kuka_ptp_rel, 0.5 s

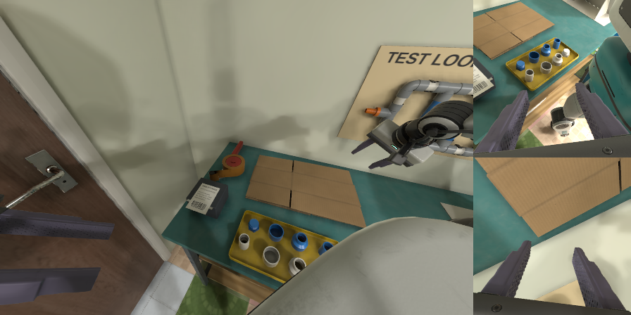R joints 57 129 -75 119 -104 45 -90, 276 -659 984, 39 -39 -84, 92 16 35, 62. L joints 87 64 -73 121 -42 69 -31, 315 82 1110, -25 -76 -60, -95 7 31, 69. Torso joints 371. Base. Head -31 40. Camera 143 -44 1350, 66 -39 -64, -51 -86 0

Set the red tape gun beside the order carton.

R: PTP_REL {A1 5.13, A2 -6.58, A3 -6.39, A4 3.63, A5 -15.48, A6 -0.42, A7 34.13}
L: PTP_REL {A1 -0.02, A2 -0.02, A3 -0.01, A4 -0.06, A5 0.00, A6 0.02, A7 -0.04}
